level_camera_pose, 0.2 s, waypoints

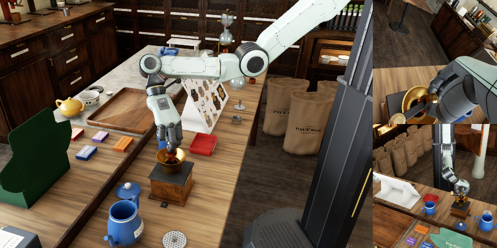R -53 598 872, -1 100 0, 41 0 -91, 17, tips 21 37 148, 31 72 150, 8 73 149, -13 52 67. Base. Camera 817, 0 52 86, 100 0 0
R487649468499600500541500409017t500500500i500500500m500500500r500500500 B500500500

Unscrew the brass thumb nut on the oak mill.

R487649468500600500541500409016t500499500i500501500m500501500
